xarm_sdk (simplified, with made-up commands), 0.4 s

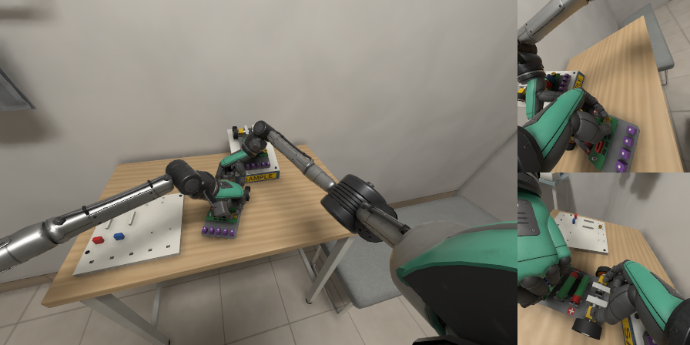R 582 -149 902, -29 18 -94, 51 86 0, 37, tips 16 11 124, 15 82 126, 6 43 75, -10 40 66, -21 39 59. L 462 -123 901, 0 0 -100, -33 94 0, 3, tips 16 -35 124, 15 -62 125, 7 -44 64, -10 -42 57, -22 -41 52. Base. Head -24 34. Camera 117 -35 1346, 70 -34 -63, -41 -91 4
right.set_servo_cartesian([581.6, -149.0, 901.6, 179.8, -19.6, 149.4])
right.set_gripper_position(324)
right.move_thumb(15.8, 10.9, 124.4)
right.move_index(15.1, 81.8, 125.7)
right.move_middle(6.3, 43.3, 74.7)
right.move_ring(-9.9, 40.0, 66.4)
right.move_little(-20.9, 39.3, 59.2)
left.set_servo_cartesian([462.0, -123.1, 901.2, -179.8, 0.2, -160.5])
left.set_gripper_position(28)
left.move_thumb(15.6, -34.8, 123.6)
left.move_index(15.3, -62.1, 125.0)
left.move_middle(6.8, -44.0, 64.1)
left.move_ring(-9.6, -41.9, 57.1)
left.move_little(-21.7, -41.1, 51.8)
base.move(0.0, 0.0, 0.0)
head.move(-24.0, 34.5)

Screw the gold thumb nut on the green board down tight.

right.set_servo_cartesian([580.9, -149.9, 892.3, 179.5, -19.8, 149.4])
right.set_gripper_position(316)
right.move_thumb(12.0, 12.4, 124.5)
right.move_index(15.2, 83.9, 125.7)
right.move_middle(6.3, 43.3, 74.8)
right.move_ring(-10.1, 41.0, 66.0)
right.move_little(-20.6, 39.3, 59.0)
left.set_servo_cartesian([463.1, -123.9, 898.8, -179.8, 0.0, -126.1])
left.set_gripper_position(50)
left.move_thumb(15.5, -33.1, 123.8)
left.move_index(16.3, -64.1, 125.0)
left.move_middle(6.8, -44.0, 65.3)
left.move_ring(-9.7, -41.9, 58.1)
left.move_little(-21.5, -41.1, 53.1)
base.move(-0.1, 0.2, 0.0)
head.move(-23.9, 34.5)
